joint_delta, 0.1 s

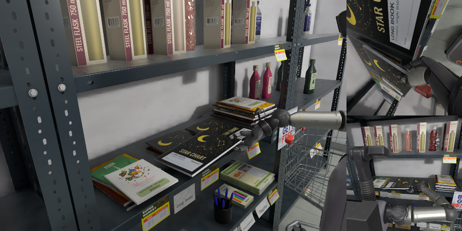R joints 115 87 68 123 119 34 -31, 492 -151 63, 60 78 15, 10 11 -99, 4, tips 12 40 102, 17 56 105, 3 57 105, -11 56 102. Torso joints 593. Base. Camera 26 596 459, 68 -65 -32, -70 -71 -5

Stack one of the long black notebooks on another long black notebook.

R500497500495509504501496t500499500i500501500m500501500r500500499 B500500500
